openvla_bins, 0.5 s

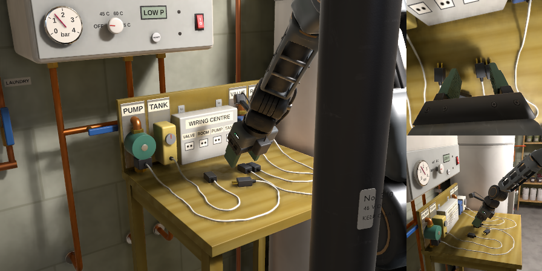R 95 48 969, -24 67 71, 85 -21 48, 58. Camera 383, -3 -95 -30

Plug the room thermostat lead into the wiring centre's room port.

129 137 137 128 128 128 157
